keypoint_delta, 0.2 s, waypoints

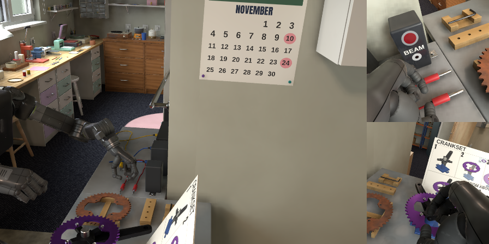R -383 556 842, 37 86 36, 93 -31 -20, 7, tips 17 31 106, 18 62 108, 6 44 74, -10 40 66, -22 39 60. L -203 717 1196, -4 91 -42, -100 -1 9, 6, tips 18 -31 106, 18 -63 107, 7 -43 74, -10 -41 66, -21 -39 59. Base. Camera 1578, 1 36 93, 100 -4 0

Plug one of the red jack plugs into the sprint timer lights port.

R500500499496502502504499500t500500500i500500500m500500500r500500500l500500500 L500502500496501500505501499t500500500i500500500m500500500l500500500 B500500500
